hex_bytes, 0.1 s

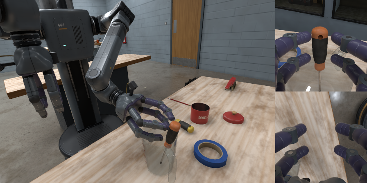R -285 188 379, 0 100 0, -50 0 86, 48, tips 22 -33 176, 22 33 176, -22 33 176, -22 -34 176. L 59 275 350, 78 29 -56, -58 0 -81, 32, tips 22 25 175, 22 -26 175, -22 -28 176, -22 28 175. Camera 454, -3 40 92, 100 8 0

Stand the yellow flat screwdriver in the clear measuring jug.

800800800800800800B02800800800800800800800800800800800800800800800800800800B83800800800800800800800800800800800800
